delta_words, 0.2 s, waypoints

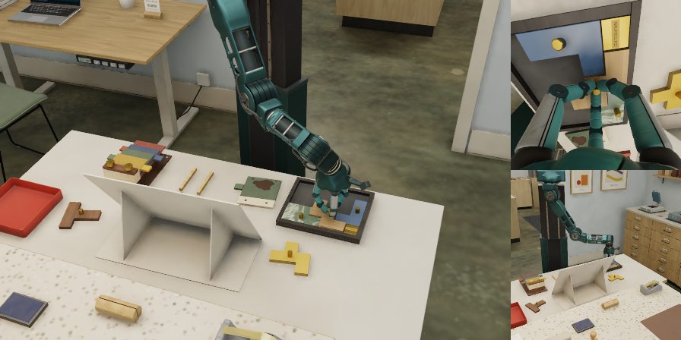R 170 1110 1206, -3 100 -3, -85 -4 -52, 6, tips 0 -10 151, 9 5 152, -12 7 152. Base. Camera 1995, -2 62 78, 100 4 0

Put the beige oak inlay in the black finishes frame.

R down 4 near 1 open 16t500520488i468486475m533484472 B500500500
